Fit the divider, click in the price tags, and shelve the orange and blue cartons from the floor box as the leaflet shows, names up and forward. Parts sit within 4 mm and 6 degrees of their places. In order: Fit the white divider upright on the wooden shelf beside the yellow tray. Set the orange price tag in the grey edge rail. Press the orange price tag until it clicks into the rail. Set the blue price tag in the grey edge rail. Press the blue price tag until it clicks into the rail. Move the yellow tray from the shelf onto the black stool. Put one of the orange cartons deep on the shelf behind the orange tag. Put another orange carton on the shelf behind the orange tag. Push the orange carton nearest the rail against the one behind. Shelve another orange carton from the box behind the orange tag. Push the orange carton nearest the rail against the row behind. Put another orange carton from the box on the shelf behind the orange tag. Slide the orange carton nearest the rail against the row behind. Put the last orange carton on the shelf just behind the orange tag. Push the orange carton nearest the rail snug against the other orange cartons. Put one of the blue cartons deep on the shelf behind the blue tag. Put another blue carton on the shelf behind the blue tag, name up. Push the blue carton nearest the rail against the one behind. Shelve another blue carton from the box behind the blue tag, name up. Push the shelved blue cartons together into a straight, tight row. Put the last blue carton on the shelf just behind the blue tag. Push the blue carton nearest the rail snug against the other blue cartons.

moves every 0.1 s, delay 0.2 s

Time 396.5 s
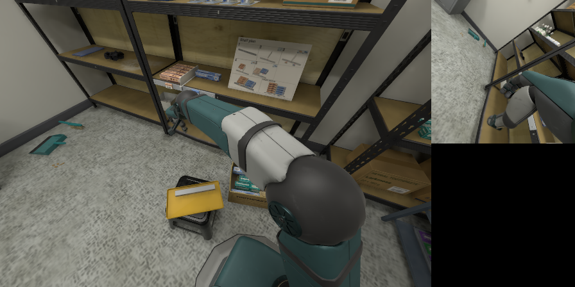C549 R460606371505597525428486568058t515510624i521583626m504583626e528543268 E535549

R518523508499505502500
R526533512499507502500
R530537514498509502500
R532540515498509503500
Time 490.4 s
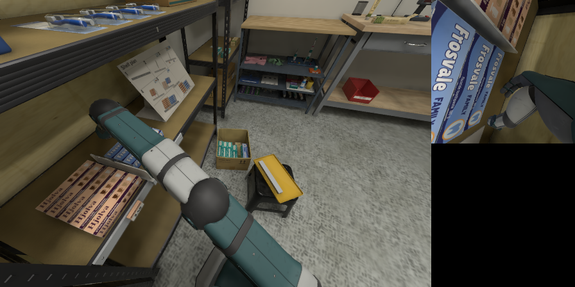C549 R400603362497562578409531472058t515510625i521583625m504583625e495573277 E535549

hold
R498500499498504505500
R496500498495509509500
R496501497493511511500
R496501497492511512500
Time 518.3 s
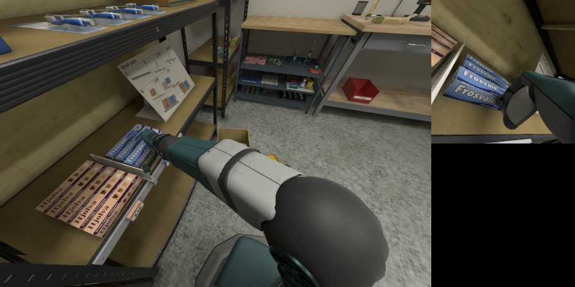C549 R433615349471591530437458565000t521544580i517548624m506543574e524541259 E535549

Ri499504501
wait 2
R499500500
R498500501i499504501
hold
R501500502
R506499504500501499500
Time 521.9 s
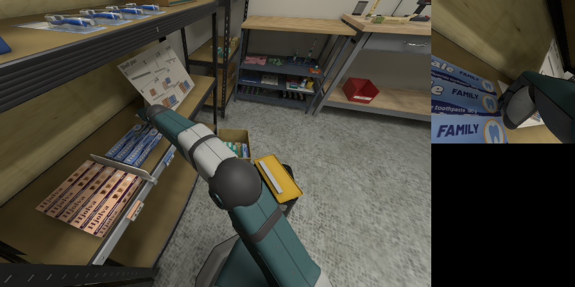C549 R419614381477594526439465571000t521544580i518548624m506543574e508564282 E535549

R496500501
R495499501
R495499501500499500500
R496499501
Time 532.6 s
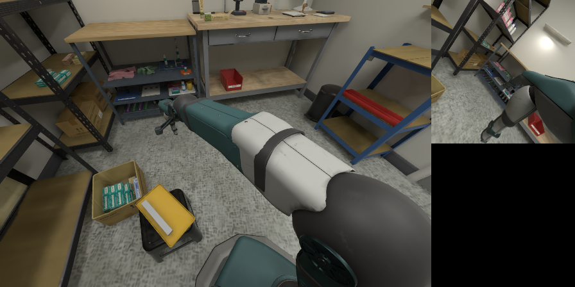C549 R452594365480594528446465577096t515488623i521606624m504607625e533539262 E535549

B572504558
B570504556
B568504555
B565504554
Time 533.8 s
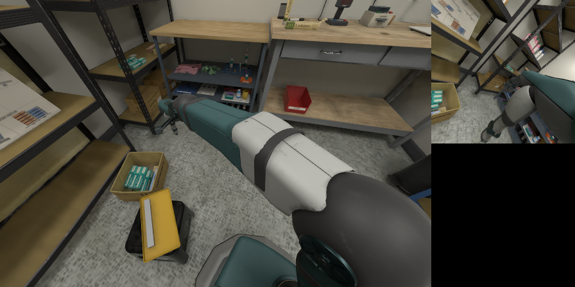C549 R452594365480594528446465577096t515488623i521606624m504607625e532539261 E535549

B526501516
R501500501 B521501513
B515501509
B509501505
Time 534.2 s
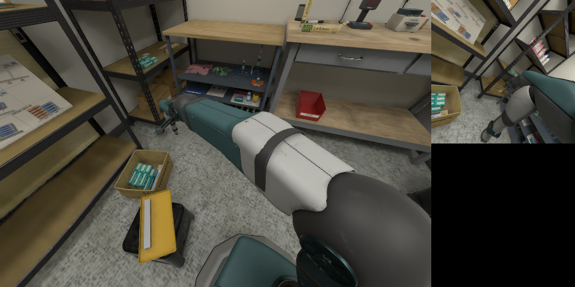C549 R453594365480594528446465577096t515488623i521606624m504607625e532539260 E535549

hold
hold
hold
hold
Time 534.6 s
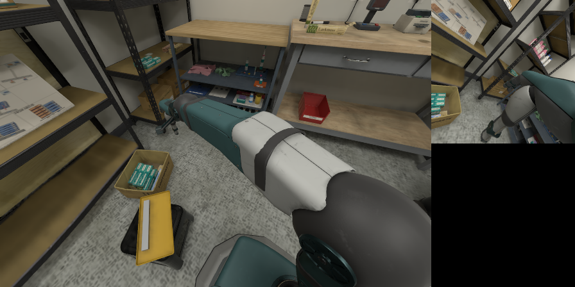C549 R453594365480594528446465577096t515488623i521606624m504607625e532539259 E535549

hold
hold
hold
hold
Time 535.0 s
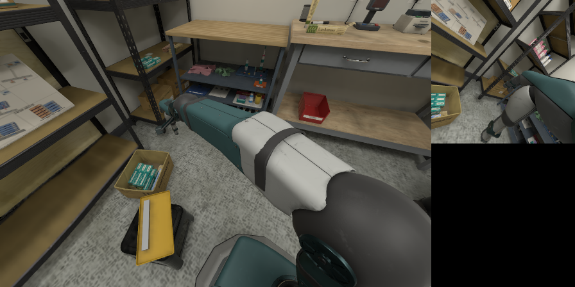C549 R453594365480594528446465577096t515488623i521606624m504607625e532539259 E535549

hold
B502500501
B506500506
B513500513
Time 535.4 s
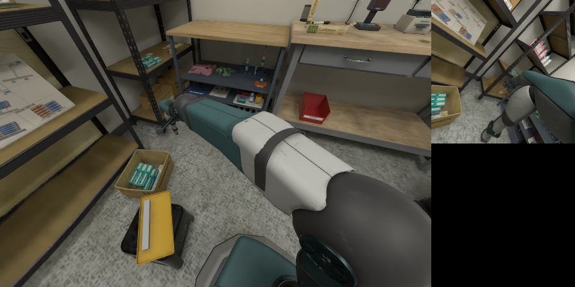C549 R453594365480594528446465577096t515488623i521606624m504607625e532539260 E535549

B521500520
B529500524
R500500500 B535500529
B541501536
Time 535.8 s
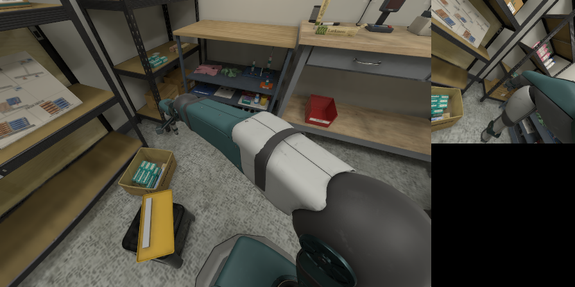C549 R453594365480594528446465577096t515488623i521606624m504607625e533539261 E535549

R499500499 B547501544
B552502550
B557502557
R499500500 B561503562
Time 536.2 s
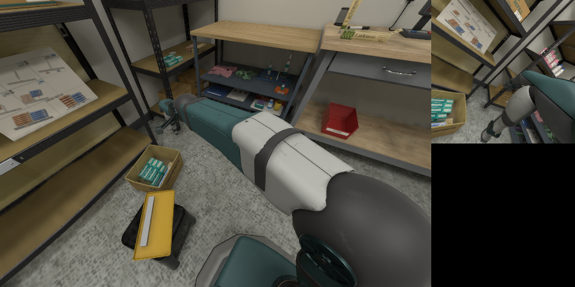C549 R453594365480594528446465577096t515488623i521606624m504607625e533539262 E535549

B565503566
B568503569
R500500500 B570504572
B571504576
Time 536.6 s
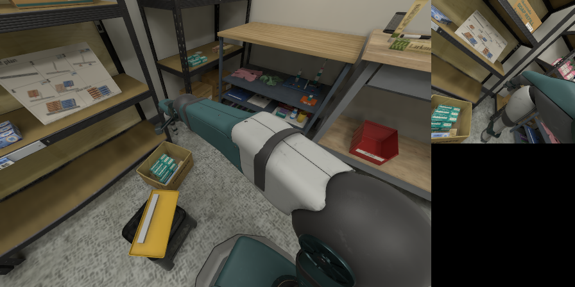C549 R452594365480594528446465577096t515488623i521606624m504607625e532539259 E535549

R499500499 B572505577
B572505576
B572505575
B571505573
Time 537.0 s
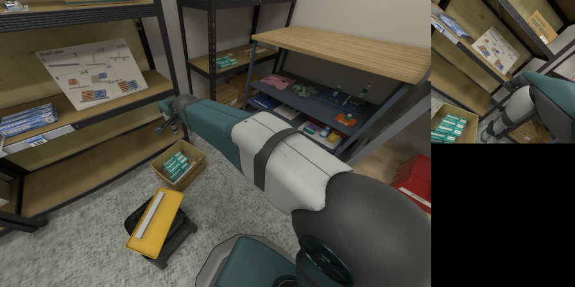C549 R452594365480594528446465577096t515488623i521606624m504607625e533539262 E535549

B569505571
R500500500 B565504568
B562504564
B558504560
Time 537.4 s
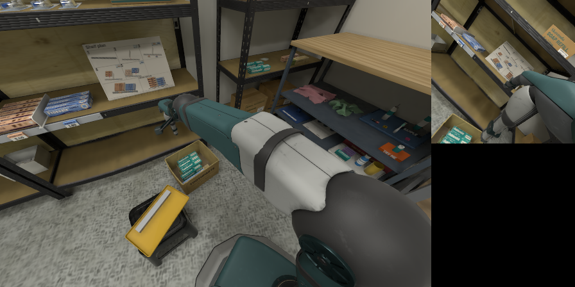C549 R452594365480594528446465577096t515488623i521606624m504607625e533539262 E535549

B553503555
B548503548
B542502543
R500500500 B536502536
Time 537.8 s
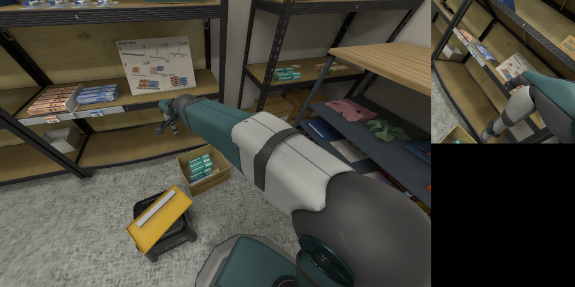C549 R452594365480594528446465577096t515488623i521606624m504607625e532539259 E535549

R501499500 B529502528
B522501521
B515501512
R501500500 B508501506
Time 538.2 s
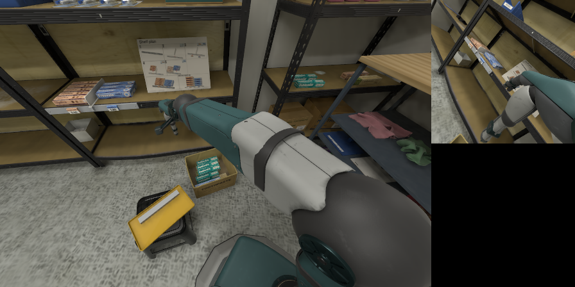C549 R453594365480594528446465577096t515488623i521606624m504607625e532539259 E535549

hold
hold
hold
hold
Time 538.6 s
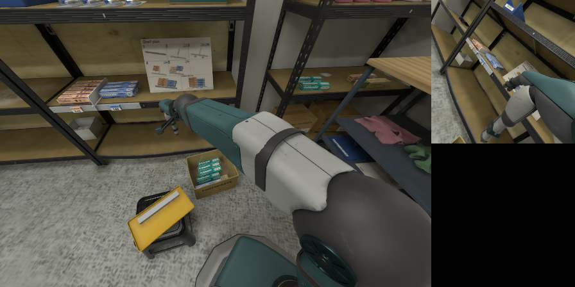C549 R453594365480594528446465577096t515488623i521606624m504607625e532538259 E535549

hold
hold
hold
hold
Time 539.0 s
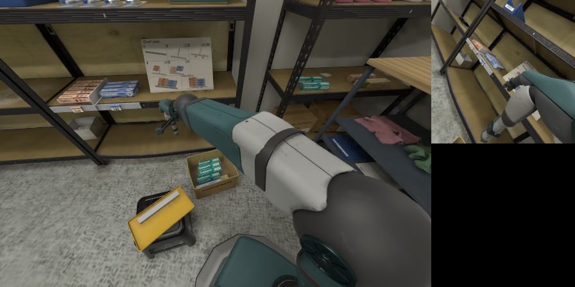C549 R453594365480594528446465577096t515488623i521606624m504607625e532538259 E535549

hold
R503514502499501500500t500511501i500489501m500488500
R507530504498502499500
R509542506497502498500t500515501i500487500m500488500
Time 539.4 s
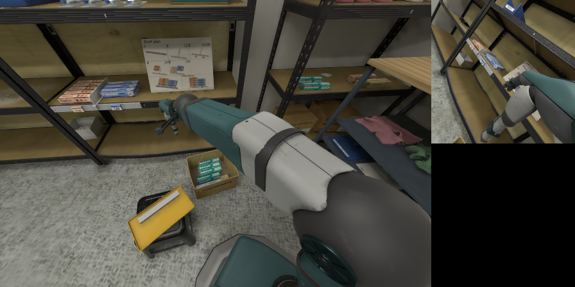C549 R453596366480594528447466577096t515490624i521603625m504604625e532539260 E535549

R510548507497502498500t500512500i500489500m500488500
R511551508497503498500t500505500i500499500m500497500
R512551508496503499500t500506500i500497500m500497500
R512551507496503499500t500505500i500496500m500495500
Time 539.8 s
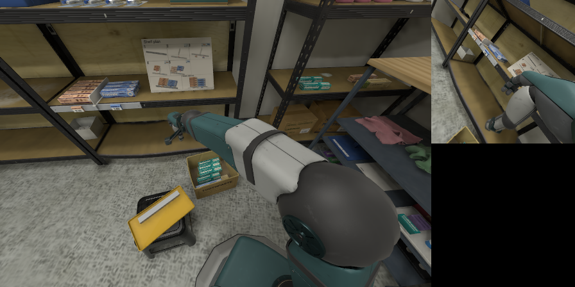C549 R458619369484596524449471581069t515506624i521589626m504590625e529542266 E535549

R512552507496503498500i500496500m500495500
R512551507497503498500i500496500m500495500
R512551508497503498500t500504500i500497500m500499500
R512551508497503499500t499500500i500498500m500498500
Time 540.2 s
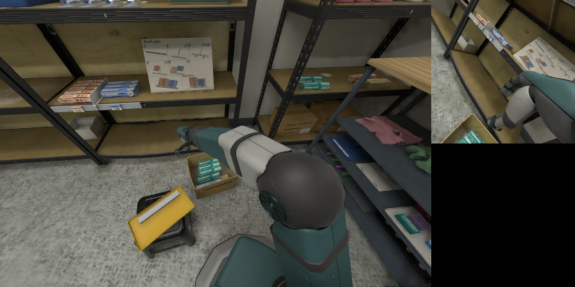C549 R463638371486597519452476584060t515510624i521585625m504585625e526548274 E535549

R511551508496503499500t500504500i500498500m500498500
R512551507496503498500t500499500i501500500m500499500
R512550507497503498500
R512550508497503499500
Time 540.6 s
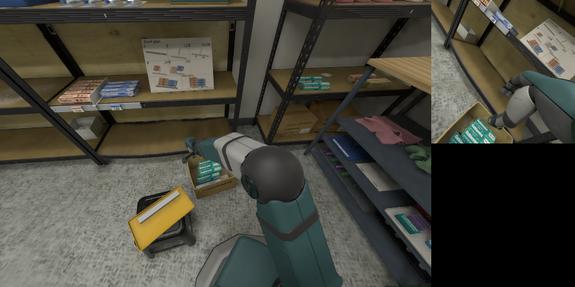C549 R468660374489598514455482587055t515513624i521583625m504583625e522557284 E535549

R512550508497503499500
R512551507496503498500t500499500
R512550507497503499500
R511551508497503499500
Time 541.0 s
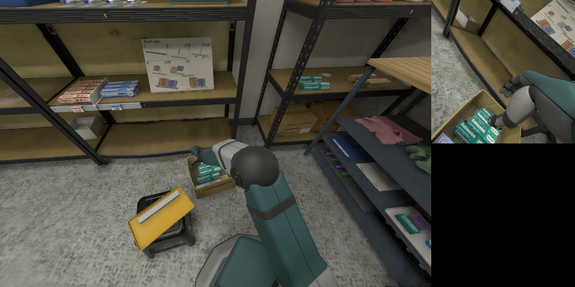C549 R472682377492599509458488590057t515511624i522583625m504583625e520569294 E535549

R512551508497503499500
R512551508496503499500
R512550507497503499500
R512550507497502499500
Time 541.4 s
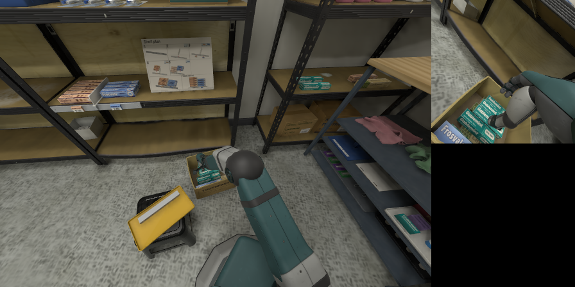C549 R477704380494600504462494592058t515511624i522583625m504583625e518585303 E535549

R512549507497502499500
R510542507497502499500
R508532505498502499500
R505517503
